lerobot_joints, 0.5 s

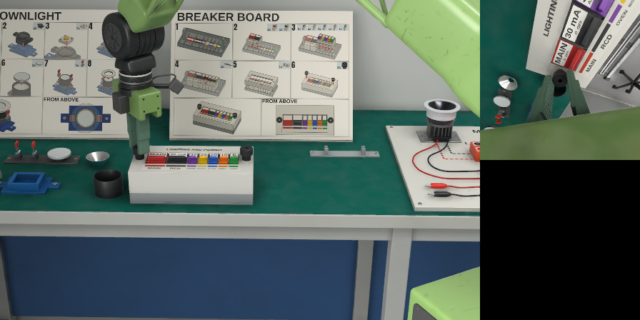R joints -18 57 84 0 39 99, 947 283 79, 0 1 -100, -99 -14 0, 24. Torso joints 736. Base. Camera -426 755 744, 81 -41 -43, -45 -89 0
{"j1.pos": -17.6, "j2.pos": 56.9, "j3.pos": 83.9, "j4.pos": 0.5, "j5.pos": 38.9, "j6.pos": 99.2, "grip.pos": 23, "t1.pos": 736.3, "forward.pos": 0.0, "left.pos": 0.0, "turn_left.pos": 0.0}

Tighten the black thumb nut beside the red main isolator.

{"j1.pos": -17.7, "j2.pos": 56.9, "j3.pos": 84.0, "j4.pos": 0.4, "j5.pos": 38.8, "j6.pos": 109.1, "grip.pos": 14, "t1.pos": 736.3, "forward.pos": -0.1, "left.pos": -0.1, "turn_left.pos": 0.0}
